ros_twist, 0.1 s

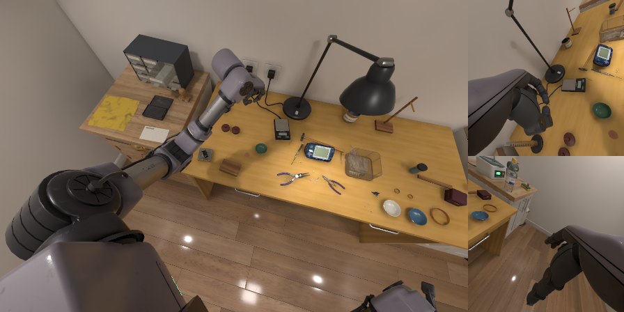R 469 -383 960, 14 -3 -99, 55 -83 10, 96, tips 15 -12 123, 26 105 124, 5 106 125, -16 106 122, -40 102 103. L 565 390 1001, -2 0 -100, -100 2 2, 0, tips 15 -36 108, 22 -55 109, 5 -44 68, -12 -41 61, -27 -38 55. Base. Camera 199 48 1547, 27 34 -90, 78 -63 0

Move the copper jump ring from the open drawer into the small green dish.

right_twist: {linear: {x: 0.000, y: 0.000, z: 0.000}, angular: {x: 0.00, y: 0.00, z: 0.00}}
right_gripper: {position: 0.096}
right_thumb: {thumb_x: 0.000, thumb_y: 0.000, thumb_z: 0.000}
right_index: {index_x: 0.000, index_y: 0.000, index_z: 0.000}
right_middle: {middle_x: 0.000, middle_y: 0.000, middle_z: 0.000}
right_ring: {ring_x: 0.000, ring_y: 0.000, ring_z: 0.000}
right_little: {little_x: 0.000, little_y: 0.000, little_z: 0.000}
left_twist: {linear: {x: -0.002, y: -0.034, z: -0.051}, angular: {x: 0.14, y: -0.11, z: -0.17}}
left_gripper: {position: 0.000}
left_thumb: {thumb_x: 0.000, thumb_y: 0.000, thumb_z: 0.000}
left_index: {index_x: 0.000, index_y: 0.000, index_z: 0.000}
left_middle: {middle_x: 0.000, middle_y: 0.000, middle_z: 0.000}
left_ring: {ring_x: 0.000, ring_y: 0.000, ring_z: 0.000}
left_little: {little_x: 0.000, little_y: 0.000, little_z: 0.000}
cmd_vel: {linear: {x: 0.000, y: 0.000}, angular: {z: 0.00}}
